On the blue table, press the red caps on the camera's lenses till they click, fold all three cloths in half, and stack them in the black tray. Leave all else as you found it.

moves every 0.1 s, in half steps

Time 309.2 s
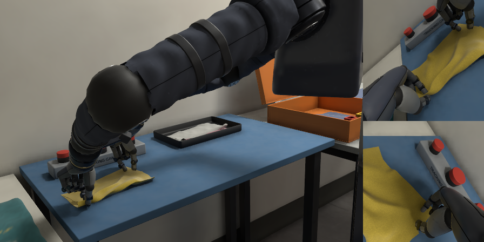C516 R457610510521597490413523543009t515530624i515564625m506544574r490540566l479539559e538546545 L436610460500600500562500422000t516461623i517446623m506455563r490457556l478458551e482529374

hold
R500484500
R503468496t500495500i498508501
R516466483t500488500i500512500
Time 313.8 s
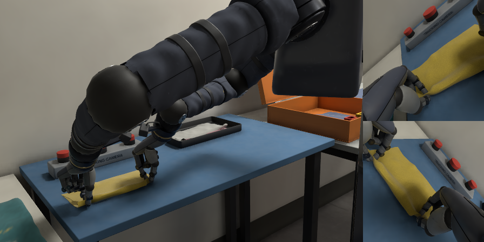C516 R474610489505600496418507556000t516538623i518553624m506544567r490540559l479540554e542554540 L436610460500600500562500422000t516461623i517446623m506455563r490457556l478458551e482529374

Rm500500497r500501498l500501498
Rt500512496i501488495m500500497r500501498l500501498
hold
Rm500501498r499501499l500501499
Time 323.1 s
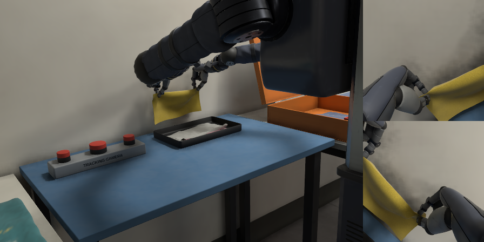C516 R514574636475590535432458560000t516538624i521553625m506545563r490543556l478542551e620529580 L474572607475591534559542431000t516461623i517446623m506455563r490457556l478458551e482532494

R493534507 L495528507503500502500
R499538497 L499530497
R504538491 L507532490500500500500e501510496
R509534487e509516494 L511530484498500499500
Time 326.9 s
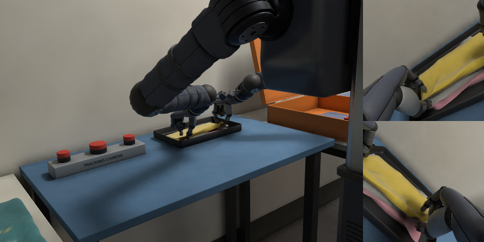C516 R536604605486597518429477566013t515527624i515567625m506544574r490540566l479539559e638542573 L499605572487598518563522426012t515472625i515434625m506456575r490460565l479461560e480550477

R501494498t500494500i500505500 L501494498t500507500i500493500
R502492497 L501492498
Ri500504500
hold
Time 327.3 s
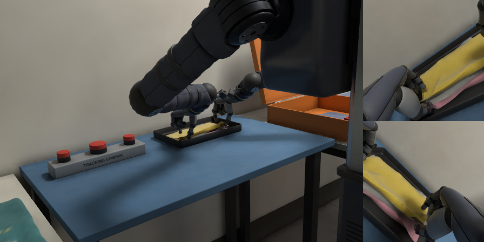C516 R537603605486597518429477566020t515523624i515571625m506544574r490540566l479539559e639541573 L499604572487598518563522426020t515477625i515429625m506456575r490460566l479461560e479550476

hold
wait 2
R505484493 L505484493502500501500
R511470488502500501500 L507470486
R521464483 L507464476
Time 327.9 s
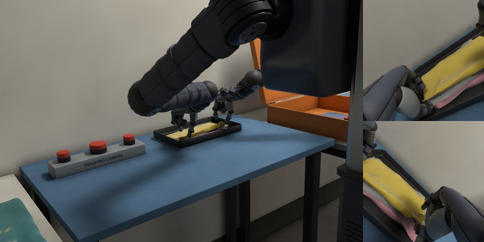C516 R538600604486597519429477566020t515523624i515571625m506544574r490540566l479539559e641540574 L500601571486597518563523426020t515477625i515429625m506456575r490460566l479461560e478549476

R534464479 L507462466
R552460478497500498500 L502458451498500499500
R567458473 L502456438497500498500e466484465
R575454469495498497500e572452494 L501456428495500497500e465480459
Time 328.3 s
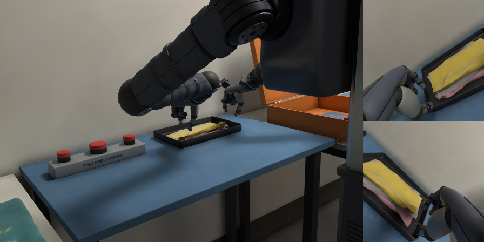C516 R549591599486597518429478566020t515523624i515571625m506544574r490540566l479539559e653534573 L501592560487598518563522426020t515477625i515429625m506456575r490460566l479461560e472547469

R576456467e570448490 L501454425495500497500e468482458
R568458472495500497500 L501458432495500497500e473484462
R560466476495500497500 L500466444e478486468
R543474483 L500476458496500499500
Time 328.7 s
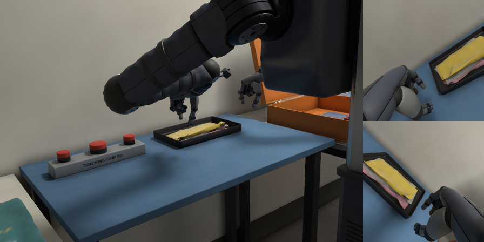C516 R564582592488598515428481567020t515523624i515571625m506544574r490540566l479539559e667524570 L501582546489598515564519425020t515477625i515429625m506456575r490460566l479461560e466543461

R528484490497500498500 L499484473
R513492495 L499492487498500499500
hold
hold
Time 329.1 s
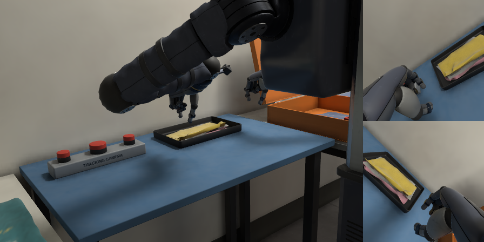C516 R568580590489598514428483567020t515523624i515571625m506544574r490540566l479539559e671521569 L501580542490598514564517425020t515477625i515429625m506456575r490460566l479461560e465542458

L500500500
hold
hold
hold
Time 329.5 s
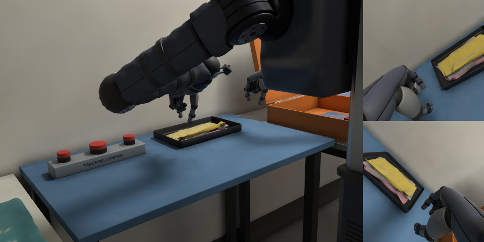C516 R568580591489599514428483567020t515523624i515571625m506544574r490540566l479539559e671521569 L501580542490598514564517425020t515477625i515429625m506456575r490460566l479461560e465542458

hold
hold
hold
hold
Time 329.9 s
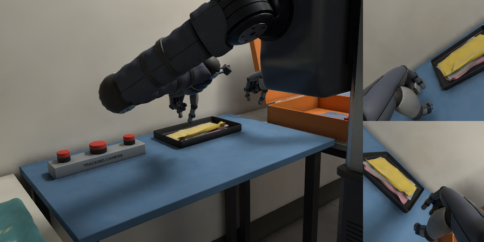C516 R568580591489599514428483567020t515523624i515571625m506544574r490540566l479539559e670521569 L501580542490598514564517425020t515477625i515429625m506456575r490460566l479461560e465542458

done
